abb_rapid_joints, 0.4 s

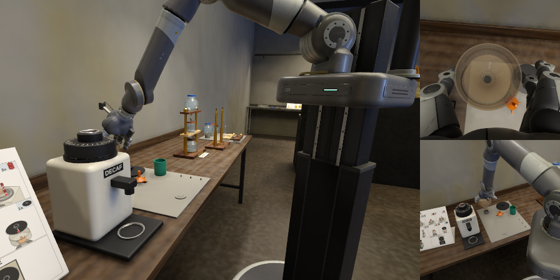R joints 36 61 -5 91 34 -13 75, 612 -512 169, 39 -51 -77, -78 -62 2, 127, tips 0 -79 177, 30 101 174, 0 71 179, -30 101 174. Torso joints 914. Base. Camera 712 381 388, -54 -81 -21, -84 55 3
MoveAbsJ [36.4,60.6,-4.7,90.7,34.0,-12.8,74.6], vmax, fine, tool0;
g_MoveTo 126.7;
Set_thumb [0.0,-79.3,176.5];
Set_index [30.3,101.2,173.8];
Set_middle [0.0,70.8,178.7];
Set_ring [-30.3,100.9,173.7];
Set_torso [914.3];
Set_base [0.0,0.0,0.0];

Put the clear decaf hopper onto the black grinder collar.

MoveAbsJ [34.6,47.5,-5.1,99.0,31.0,-6.5,70.2], vmax, fine, tool0;
g_MoveTo 111.5;
Set_thumb [0.0,-67.9,178.9];
Set_index [30.3,98.3,175.3];
Set_middle [0.0,50.5,179.7];
Set_ring [-30.3,94.6,176.1];
